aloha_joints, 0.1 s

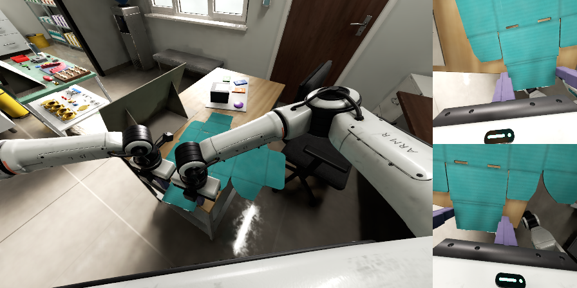R joints 83 8 -106 105 -101 76 -52, 327 24 812, -1 -1 -100, -48 -88 1, 0. L joints 79 40 -100 111 -105 78 -134, 402 154 813, 2 2 -100, -47 -88 -2, 0. Torso joints 367. Base. Head -7 50. Camera 147 -9 1332, 64 -8 -76, -12 -99 0
[1.383, 0.693, -1.745, 1.936, -1.838, 1.363, -2.343, 0.00, 1.452, 0.134, -1.849, 1.826, -1.755, 1.324, -0.914, 0.00, 0.367, 0.000, 0.000, 0.000, -0.121, 0.869]

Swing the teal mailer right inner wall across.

[1.350, 0.634, -1.735, 2.027, -1.866, 1.392, -2.037, 0.00, 1.474, 0.249, -1.885, 1.969, -1.793, 1.297, -1.043, 0.00, 0.367, 0.000, 0.000, 0.000, -0.121, 0.869]
